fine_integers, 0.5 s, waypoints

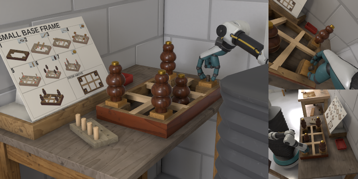R 558 -338 84, -1 0 -100, 99 17 -1, 31, tips 15 24 124, 24 70 125, 6 70 125, -10 40 66, -21 39 59. Base. Camera -409 822 566, 73 -59 -34, -63 -78 -1
55830,-33773,8411,-20194,-24024,70,3086,1520,2406,12389,2352,6993,12523,623,6990,12512,-1016,4012,6640,-2086,3934,5937,0,0,0

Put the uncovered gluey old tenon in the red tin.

55844,-33780,8438,-20217,-24047,57,1711,1531,2978,12389,2353,6203,12527,621,6065,12517,-1028,4018,6662,-2119,3932,5898,0,0,0
